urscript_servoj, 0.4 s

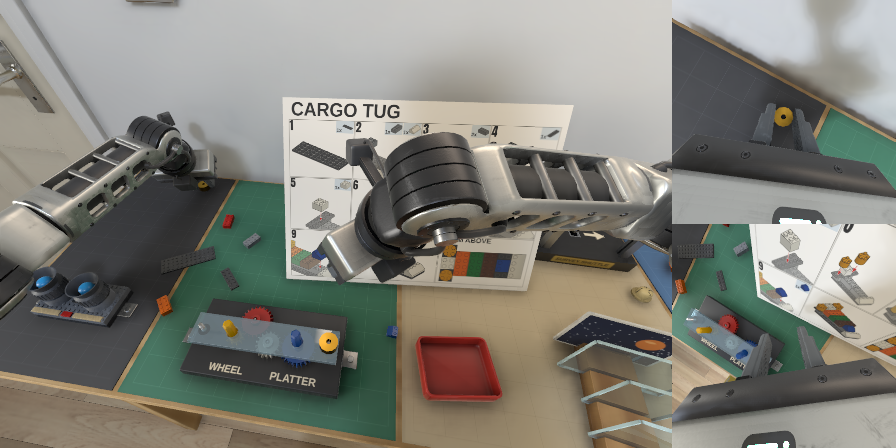R joints 69 34 -75 135 -123 93 64, 352 -49 934, 36 22 -91, 50 -87 -1, 37. L joints 60 25 -57 55 -137 60 28, 678 246 825, 53 2 -85, 3 -100 -1, 24. Torso joints 391. Base. Camera 119 -8 1263, 67 -7 -74, -10 -100 0
servoj([1.2107, 0.6003, -1.3171, 2.3541, -2.1482, 1.6199, 1.1170]) # right
rq_move(169) # right
servoj([1.0528, 0.4415, -0.9970, 0.9612, -2.3910, 1.0534, 0.4851]) # left
rq_move(198) # left
set_torso([0.391])
set_base([0.000, 0.000, 0.0000])

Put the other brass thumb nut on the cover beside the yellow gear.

servoj([0.9835, 0.5860, -0.9800, 1.4420, -2.4355, 1.3917, 0.8735]) # left
rq_move(221) # left
set_base([0.000, 0.000, -0.0001])
